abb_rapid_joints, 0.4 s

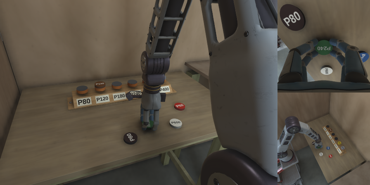R joints 7 31 127 0 22 10, 694 -53 19, 0 0 -100, 96 -29 0, 29, tips 19 -22 146, 18 23 146, -18 25 146, -18 -24 146. Torso joints 439. Camera 223 207 465, 79 -35 -50, -38 -92 6
MoveAbsJ [7.1,30.6,127.3,-0.4,22.2,9.9], vmax, fine, tool0;
g_MoveTo 29.0;
Set_thumb [18.9,-21.9,145.9];
Set_index [18.4,23.0,145.8];
Set_middle [-18.4,24.8,146.3];
Set_ring [-18.4,-24.1,146.1];
Set_torso [439.2];

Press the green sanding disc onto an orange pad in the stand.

MoveAbsJ [7.2,25.7,118.7,0.3,35.8,-7.1], vmax, fine, tool0;
g_MoveTo 14.0;
Set_thumb [18.3,-6.6,140.8];
Set_index [18.4,0.9,137.8];
Set_middle [-18.4,0.5,137.3];
Set_ring [-18.4,0.0,137.1];
